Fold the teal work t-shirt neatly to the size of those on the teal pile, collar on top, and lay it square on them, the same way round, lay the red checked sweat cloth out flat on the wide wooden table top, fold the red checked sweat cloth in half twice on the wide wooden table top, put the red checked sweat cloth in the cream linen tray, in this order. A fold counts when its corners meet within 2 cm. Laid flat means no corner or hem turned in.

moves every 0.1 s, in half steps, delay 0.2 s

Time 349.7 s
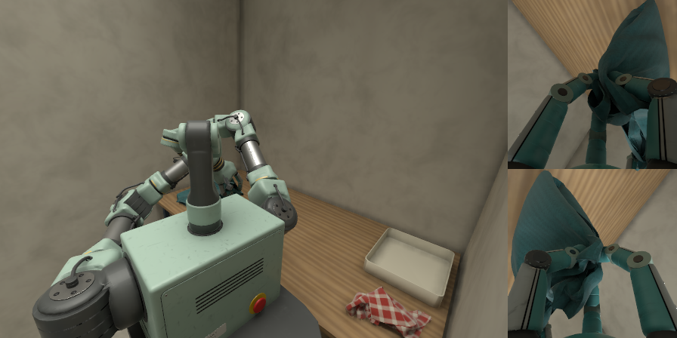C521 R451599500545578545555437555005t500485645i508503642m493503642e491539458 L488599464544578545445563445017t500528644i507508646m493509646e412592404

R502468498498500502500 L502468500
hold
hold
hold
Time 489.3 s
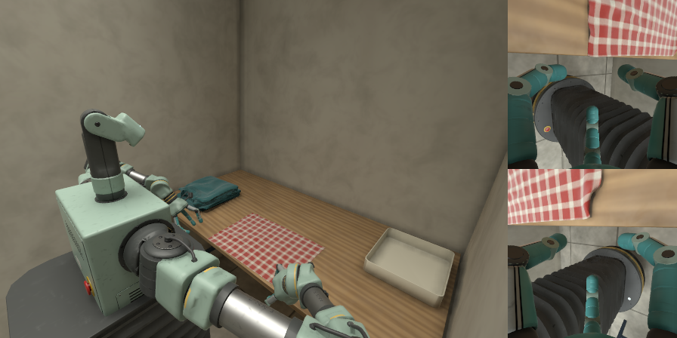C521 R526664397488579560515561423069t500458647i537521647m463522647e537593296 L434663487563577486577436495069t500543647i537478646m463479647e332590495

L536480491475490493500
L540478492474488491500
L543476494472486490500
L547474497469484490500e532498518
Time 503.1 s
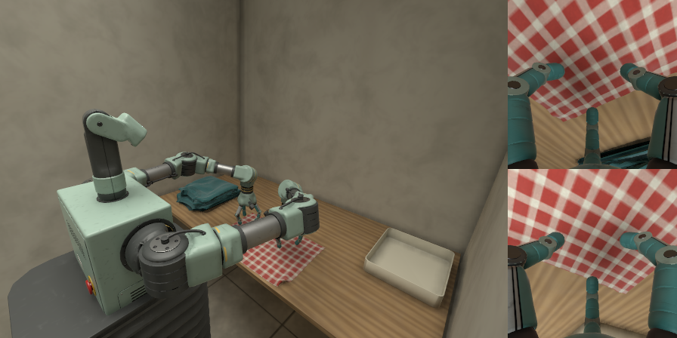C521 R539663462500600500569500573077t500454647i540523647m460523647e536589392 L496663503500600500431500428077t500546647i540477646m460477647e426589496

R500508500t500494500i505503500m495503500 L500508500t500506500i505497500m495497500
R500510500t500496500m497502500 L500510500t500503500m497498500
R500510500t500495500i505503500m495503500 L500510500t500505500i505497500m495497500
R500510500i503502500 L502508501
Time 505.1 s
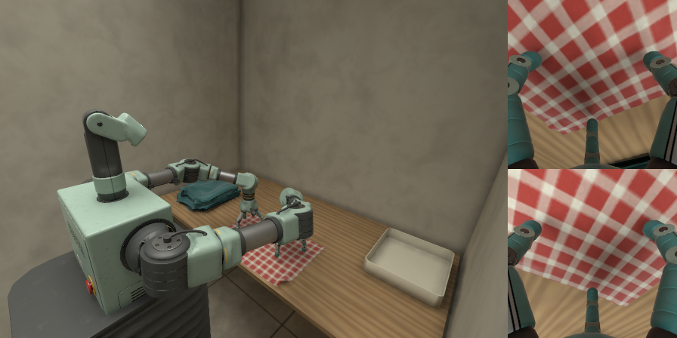C521 R541673464500600500569500572130t500427647i563537647m436537647e533596395 L498673505500600500431500428130t500573647i563463647m437463647e430597494

Rt500494500i505503500m495503500 Lt500506500i505497500m495497500
R498502499t500496500 L498502499t500504500
R500502497 L498502499
R500506497 L498504499
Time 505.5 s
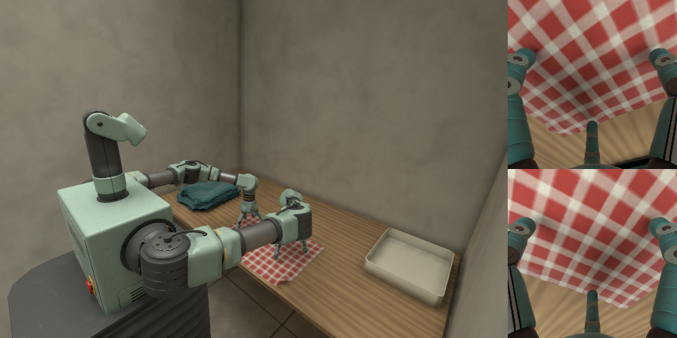C521 R542674464500600500569500573142t500420647i568540647m431540647e533597396 L498675506500600500431500428142t500579647i569461647m432460647e430598493

R498508496 L497508497
R497512497 L498512496
R497514497 L498514496
R497514497 L498514499
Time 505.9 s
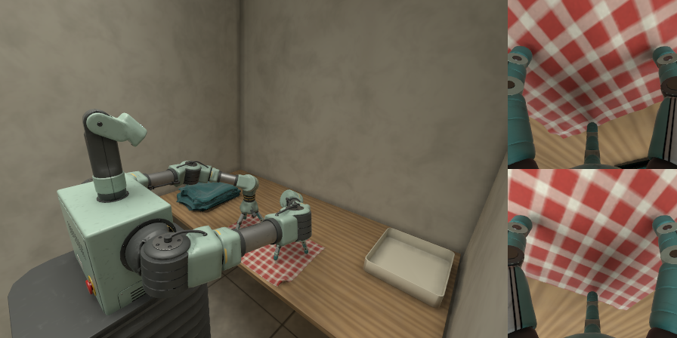C521 R542676464500600500569500573142t500418647i571541647m429541647e532598396 L498676506500600500431500428142t500582647i571459647m429459647e430599493

R498512499 L498510499
R498508499 L497508497
hold
hold
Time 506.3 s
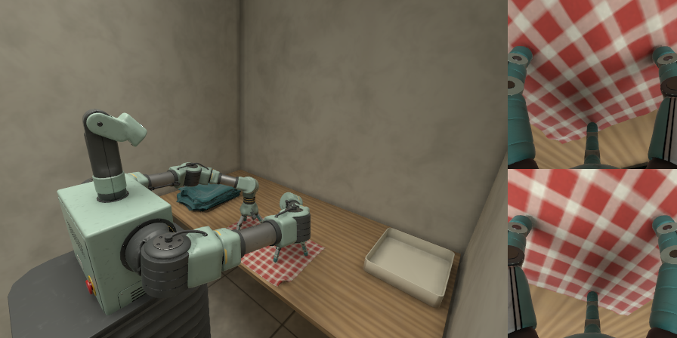C521 R542678464500600500569500573142t500418647i571541647m429541647e532600396 L498678506500600500431500428142t500582647i571459647m429459647e431600492

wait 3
R498500496 L498500499i499500500
hold
R497500495 L495500496
R493500492t500501500m500499500 L492500494m500500499
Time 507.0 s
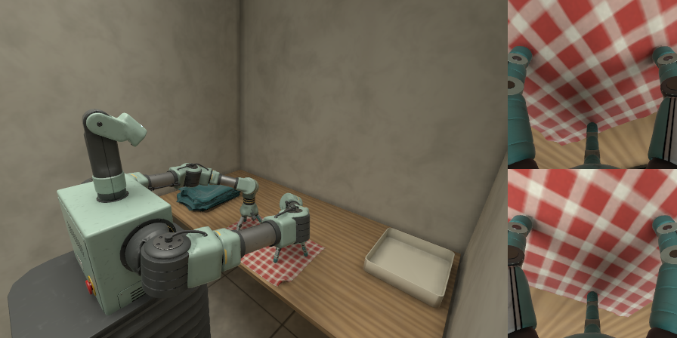C521 R542679464500600500569500573142t500418647i571541647m429541647e532600397 L498679506500600500431500428142t500582647i571459647m429459647e431601492

R490500490 L489500491t500499500
R489500486i499499500m501499500 L489500488i499501500
R485500483 L484500485m500501500
R482500481m501499500 L484500482
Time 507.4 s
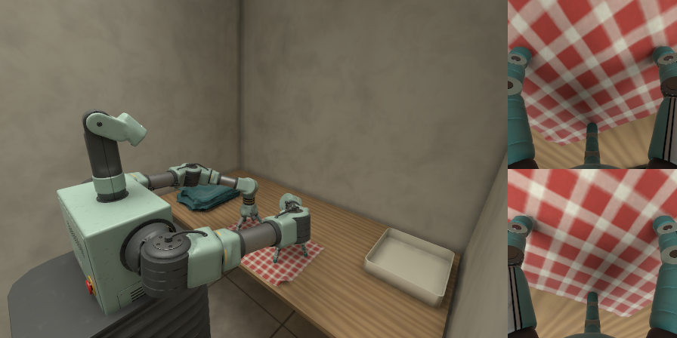C521 R541679464500600500569500573142t500419647i571542647m428542647e532600396 L498679505500600500431500428142t500582647i571458646m429459646e430601493

R481500479 L481500479
R479500478t500499500 L481500479
R480500476i500498500m501499500 L481500479i500501501
R479500478 L481500479500500500500m500500501
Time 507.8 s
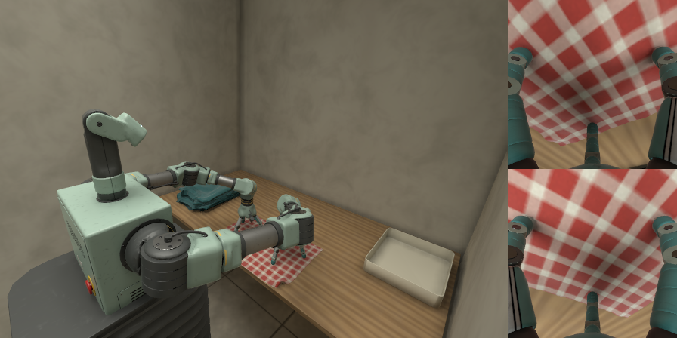C521 R539679461500600500569500573142t500419647i571541646m429541646e534599393 L496679503500600500431500428142t500582647i571459646m429459646e428600494

R482500478 L481500479
R482500478 L481500479t500501500i499502501
R480500476m500499501 L481500479
R479500478 L481500479
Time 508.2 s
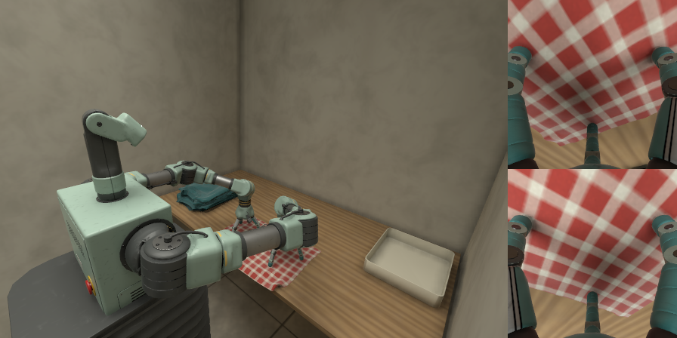C521 R536679458500600500569500573142t500417647i571540646m430541646e536598390 L493679500500600500431500428142t500581647i572458646m428458646e425599496

R479500478t500501500i499500501 L481500479i498502501m502501501
R481500479 L481500479
R482500481 L482500481t500499500m502502500
R485500483 L484500485
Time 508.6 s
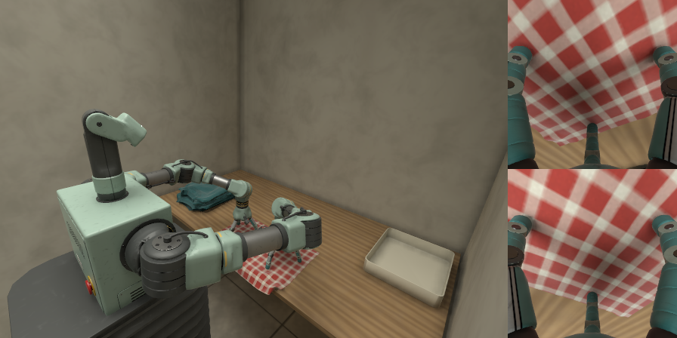C521 R533679455500600500569500572142t500418647i571540646m428541646e538598388 L490679497500600500431500428142t500583646i572459647m428458647e422599498

R489500486 L487500487e500496500
R490500490 L489500491
R493500492 Li498501500
hold
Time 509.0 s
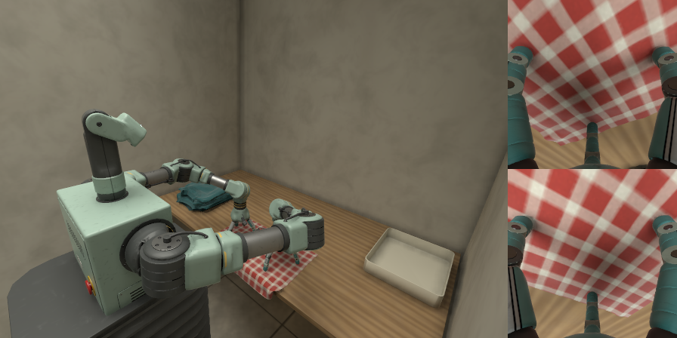C521 R530679452500600500569500573142t500418647i571541647m429541646e539597386 L488679494500600500431500428142t500582646i571459647m430459646e420598499

Lm499500500
Rt500499500
Li500500501
Rm502499501 Lm500500501
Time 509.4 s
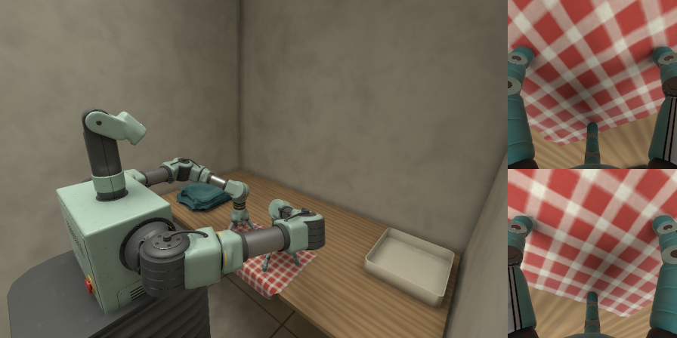C521 R530679452500600500569500572142t500418647i571541647m429541646e539597385 L487679494500600500431500428142t500582646i570460646m429459646e420597499

Li500500501
Ri498499500 Li499500500
Lt500501500
Rt500501500 Lm501500500
R497500497 L498500496
R495500493i500500501 L495500493i499499500
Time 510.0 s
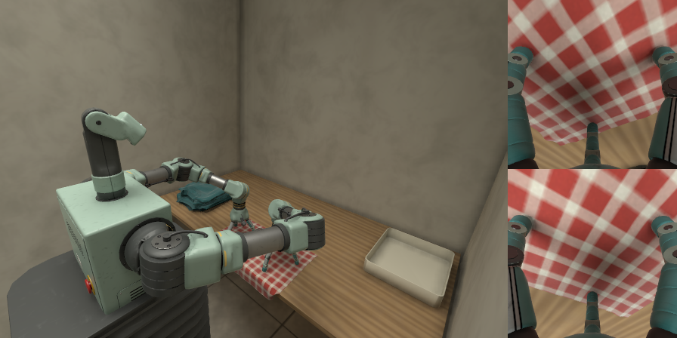C521 R530679452500600500569500572142t500417646i570541646m429541647e539597385 L487679494500600500431500428142t500582646i571459647m428459647e420597499

R492500491 L492500491
R489500486 L489500488t500499501
R487500484 L487500487i500501501
R485500483 L486500486m502501501
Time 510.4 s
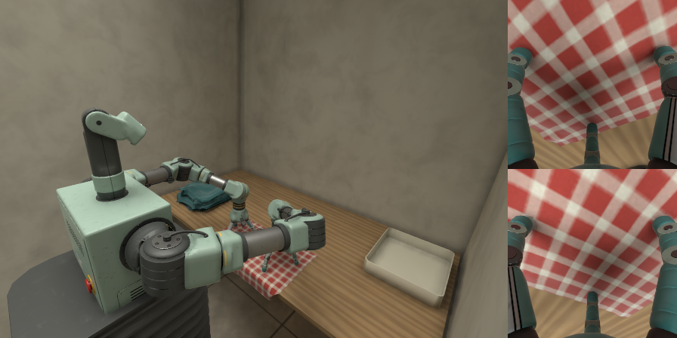C521 R529679451500600500569500573142t500418646i571542647m429541647e539596385 L486679493500600500431500428142t500583646i571458646m428458646e420597499

R484500485 L486500486
R484500485 L486500486t500499500
R486500486i499498500 L489500488m501502501
R490500487 L490500490i499502500m501502500
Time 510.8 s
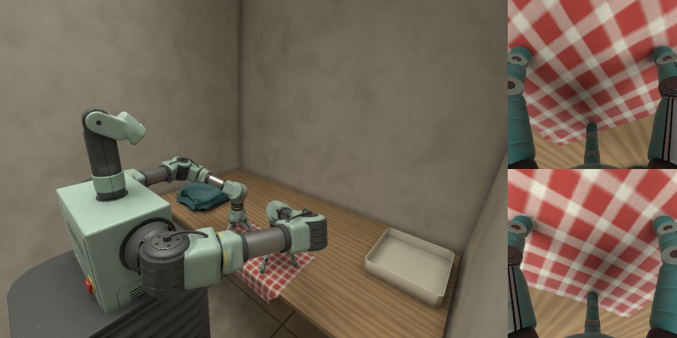C521 R527679449500600500569500573142t500418646i571542647m429541647e540596384 L484679491500600500431500428142t500582647i572458647m429458647e419596500

Rm501498501 L493500492
R497500495
Ri499499501
L497500497
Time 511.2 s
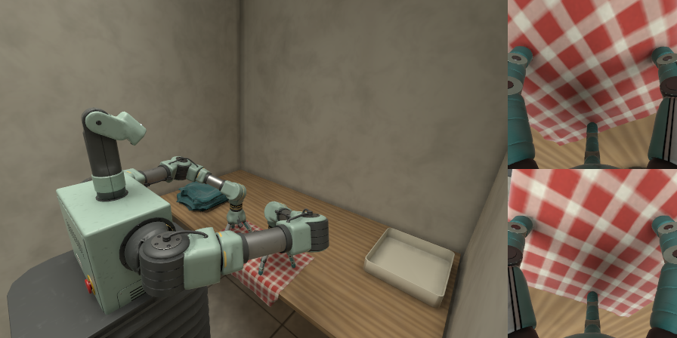C521 R525679447500600500569500573142t500418646i571541646m429541647e541596382 L483679490500600500431500428142t500581647i571459646m430459646e418596500

hold
Rt500499500 Lt500500499
Li499500501m500501500
Lm500501501
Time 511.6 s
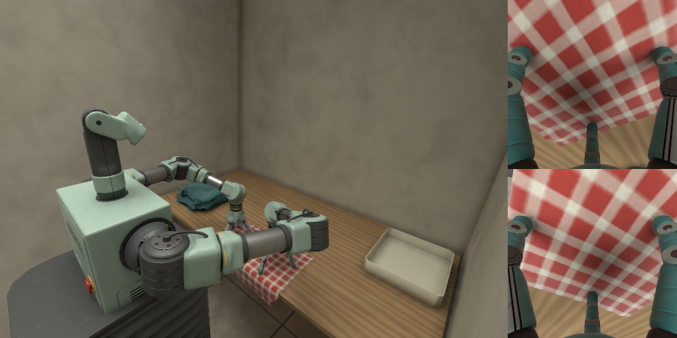C521 R525679447500600500569500572142t500418646i571541647m429541647e541596382 L483679490500600500431500428142t500581647i571459646m430459646e417596500

Lt500501500
Rm501498500 Lm500501501
hold
Ri500499500
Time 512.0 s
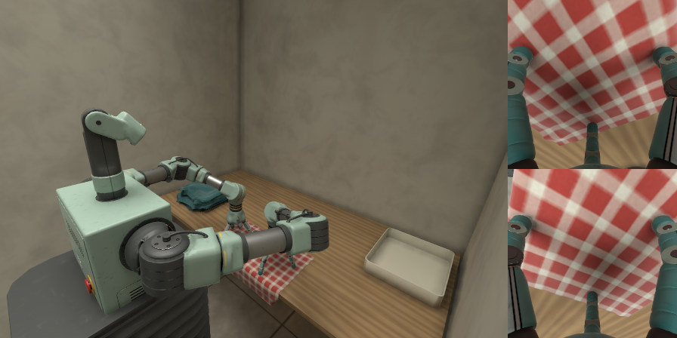C521 R525679447500600500569500573142t500417646i571541647m429541647e541596382 L483679490500600500431500428142t500582646i571459647m429459647e417596500

Rt500501500m501499500
Lt500499500
Rm501500501 Lt500499501
Rt500501501 Lm500501500
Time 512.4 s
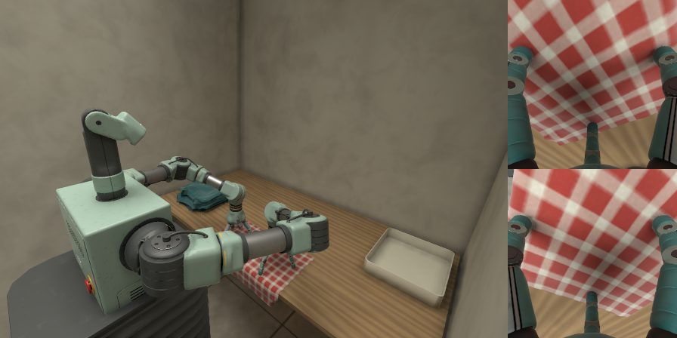C521 R525679447500600500569500572142t500418646i571541647m429540646e541596382 L483679490500600500431500428142t500583646i571459647m429459647e417596500

Ri499500501m501500501
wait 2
R497492497m501500500
R498484496i499499500 Li499500500
R497470495m500501500 Lm501500500
R498460493i501500500 Lt500499500
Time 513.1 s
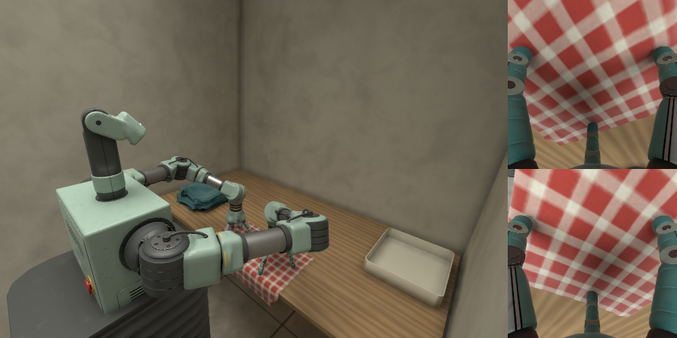C521 R525679447500600500569500572142t500418647i571541647m429540647e541596382 L483679490500600500431500428142t500582647i571459647m429459647e417596500

R496460492t500500499i501501499
R498466493i499500500m501499500
R498476493502498501500t500504501i494497502m506496502
R498484493502494501500t500503500i498499500m502498500
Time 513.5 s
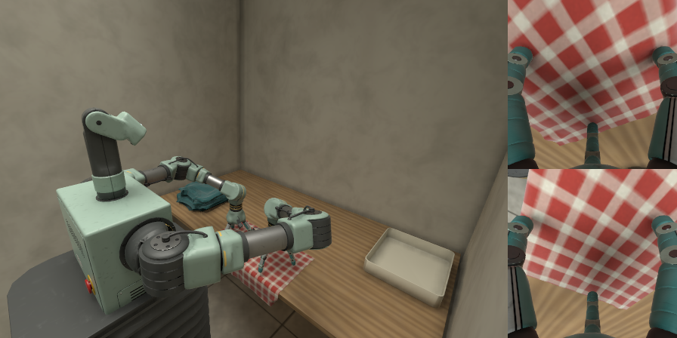C521 R525674446500600500569500573142t500419647i571541647m429541647e542592381 L483679490500600500431500428142t500582647i571459647m429459646e417596500

R496486489504490501500t500504501i497498501m503498501 Li499501500
R494488488506488502500t500501500i500500499m500500499
R495484483507484503500t500501500i499499500m502499500 L498500499
R495484481509482505500t500505501i493496502m507496502 Lt500499500
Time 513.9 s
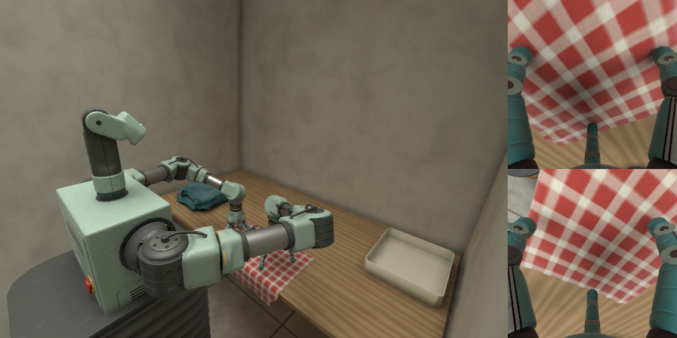C521 R525671445499600501567500574139t500422647i567539648m433539648e542590379 L483679490500600500431500428142t500582647i571459646m429459646e417596500

R496482476512478504500t500500499i501501499m499501499
R496480473513476503500t500503501i497498501m503498501
R494478469515472504500t500501499i502501498m498501498
R492476468515468504500t500501500i500499500m501500500
